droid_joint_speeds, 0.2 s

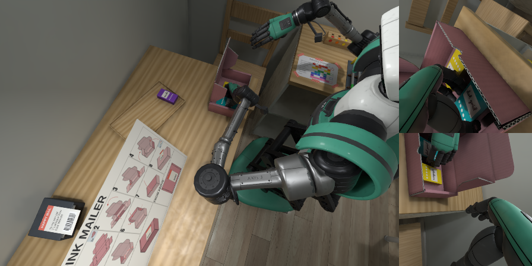R joints 24 56 -6 133 67 -75 -32, 460 -207 969, 42 -15 -89, 39 92 3, 96, tips 15 -13 123, 21 105 124, 4 107 125, -13 107 121, -28 104 103. L joints 68 49 -82 127 39 -62 5, 433 61 824, 34 26 -90, -36 92 13, 53, tips 15 -11 124, 20 -79 126, 4 -79 125, -13 -71 121, -28 -75 110. Torso joints 225. Base. Camera 238 504 1570, 23 -29 -93, -75 -66 2

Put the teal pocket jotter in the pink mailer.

[0.00, 0.00, 0.00, 0.00, 0.00, 0.00, 0.00, 0.00, 0.000, 0.000, 0.000, 0.000, 0.000, 0.000, 0.000, 0.000, 0.000, 0.000, 0.000, 0.000, 0.000, 0.000, 0.000, 0.01, 0.01, 0.01, 0.01, 0.01, -0.01, 0.00, 0.44, 0.000, 0.057, 0.003, 0.000, -0.033, 0.000, -0.001, -0.025, 0.003, 0.000, 0.000, 0.000, 0.000, -0.008, 0.000, 0.000, 0.000, 0.000, 0.00]
